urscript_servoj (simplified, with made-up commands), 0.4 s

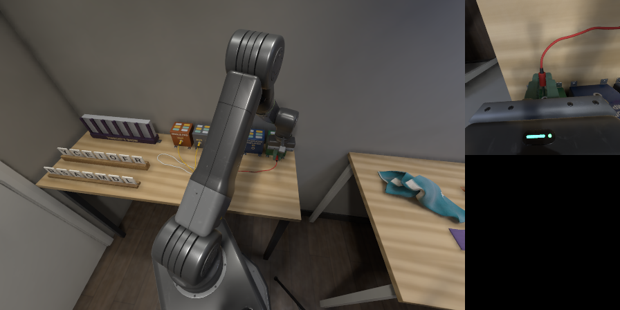R joints 53 53 80 0 46 -20, 331 -475 49, 0 0 -100, 56 83 0, 12. Torso joints 462. Camera -98 -37 721, 60 -29 -75, -43 -90 0
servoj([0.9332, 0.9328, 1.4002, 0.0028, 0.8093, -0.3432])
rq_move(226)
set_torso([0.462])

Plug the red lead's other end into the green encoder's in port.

servoj([0.9258, 0.9464, 1.3680, 0.0026, 0.8280, -0.3357])
rq_move(254)
